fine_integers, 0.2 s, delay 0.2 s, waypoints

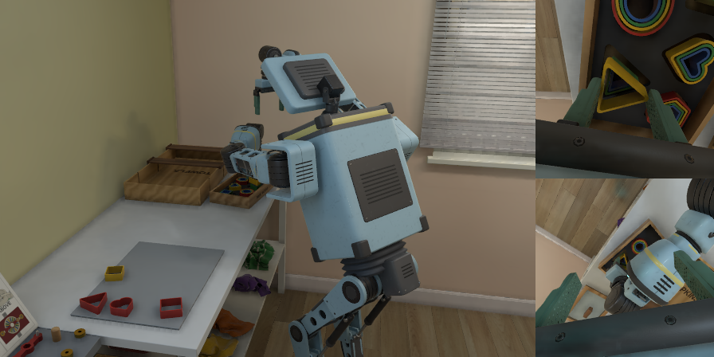R 431 20 411, 0 0 -100, 0 100 0, 110. L 590 -23 73, 0 0 -100, 87 49 0, 54. Base. Camera -1098 1235 841, 74 -58 -35, -62 -79 1
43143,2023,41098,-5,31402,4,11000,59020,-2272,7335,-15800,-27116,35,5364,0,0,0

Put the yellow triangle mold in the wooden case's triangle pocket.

43102,2028,41194,3,31409,-3,11000,59018,-2272,6685,-15747,-27183,82,4847,11,-34,-2
